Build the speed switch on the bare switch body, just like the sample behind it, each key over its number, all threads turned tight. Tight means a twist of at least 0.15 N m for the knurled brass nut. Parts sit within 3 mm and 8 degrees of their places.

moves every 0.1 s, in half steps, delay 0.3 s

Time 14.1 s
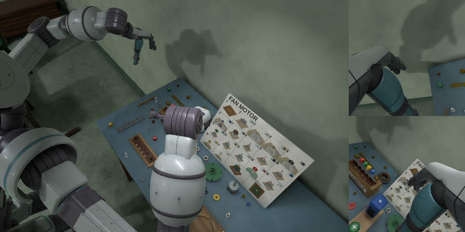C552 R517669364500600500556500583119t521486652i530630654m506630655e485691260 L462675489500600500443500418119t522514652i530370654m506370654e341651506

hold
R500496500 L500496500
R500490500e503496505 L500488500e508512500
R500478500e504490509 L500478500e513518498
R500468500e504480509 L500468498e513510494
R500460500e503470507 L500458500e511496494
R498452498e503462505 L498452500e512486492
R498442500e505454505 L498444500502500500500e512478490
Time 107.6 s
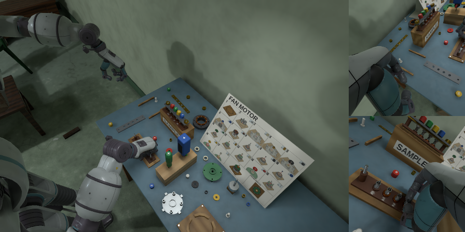C552 R465746384505600503580494559000t524543633i527570635m509554587e401723264 L419703473481595475402480497008t524462633i526422635m509446593e291628484

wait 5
Rt500501500i500499500
Rt500499500i500501500
hold
Rt500498500i500502500
Rt500498500
Rt500495500i499504500
Rt500495500i499506500m500500503
Rt500497500m500500504
Rt501500500m500500505
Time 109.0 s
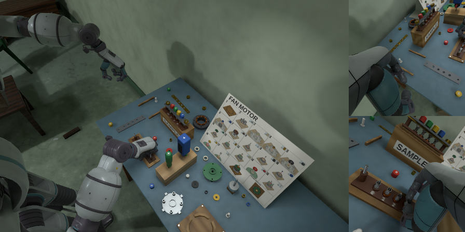C552 R465746384505600503580494559001t524542633i527572635m509554587e401723264 L419703473481595475402480497008t524462633i526422635m509446593e291628484

R500498500
R500490500t500501500
R498480499
R498466496
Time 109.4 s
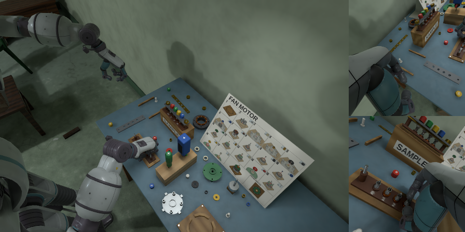C552 R465746384505600503580494559008t524538633i526578635m509554591e401723264 L419703473481595475402480497008t524462633i526422635m509446593e291628484

R493458485500502500500
R485452470500504500500
R474456450499506502500
R468460428499510502500
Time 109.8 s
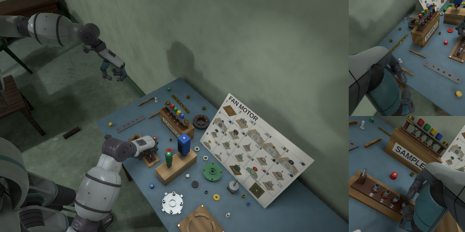C552 R465743384505600503580494559007t524538633i526578635m509554592e401723264 L419703473481595475402480497008t524462633i526422635m509446593e291628484

R468470411499512502500
R477484398499512502500e461474410
R491496393499512502500
R510502389499512502500
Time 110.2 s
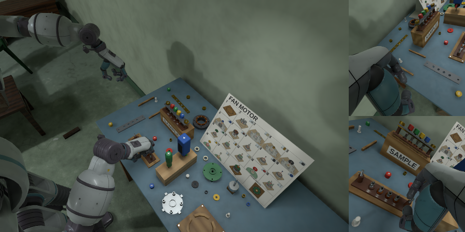C552 R461733375505600503583494556007t524538633i526578635m509554592e397722259 L419703473481595475402480497008t524462633i526422635m509446593e291628484

R527504394499512502500
R548504402499512502500
R563504412497512500500e518466434
R579504424497512500500e535472451
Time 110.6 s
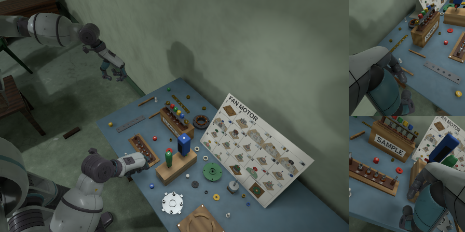C552 R458731354504600503587495549007t524538633i526578635m509554592e389716240 L419703473481595475402480497008t524462633i526422635m509446593e291628484

R588506435499512502500
R597504444499514502500
R599504451497514500500
R602502460497512500500
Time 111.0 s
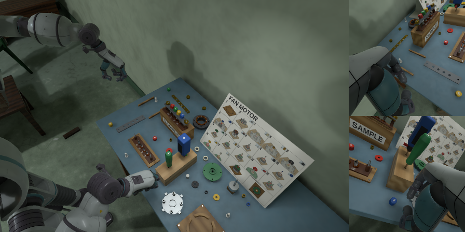C552 R470732335503600502591496541007t524538633i526578635m509554592e391709225 L419703473481595475402480497008t524462633i526422635m509446593e291628484

R605502467498512499500
R607504471500512500500
R609504472499512502500e567500513
R611502476499512502500e572500517
